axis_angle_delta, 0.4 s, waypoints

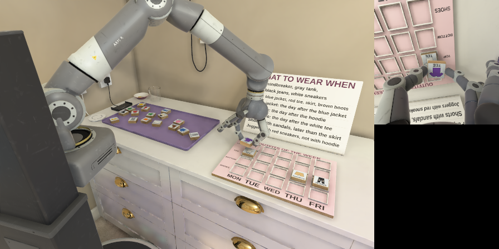R 420 -506 76, 2 5 -100, 47 88 5, 41, tips 0 -33 176, 30 116 164, 0 31 178, -30 114 166. Base. Camera -382 -500 533, 85 26 -45, 27 -96 -4

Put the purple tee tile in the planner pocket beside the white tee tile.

position: -3.4 -6.6 -1.3; rotation: -0.01 -0.02 1.00 10.4; gripper: 2.6; thumb: 0.0 0.2 -0.1; index: 0.0 0.0 0.0; middle: 0.0 -0.3 -0.1; ring: 0.0 0.6 -0.5
base: 0.0 0.0 -0.1
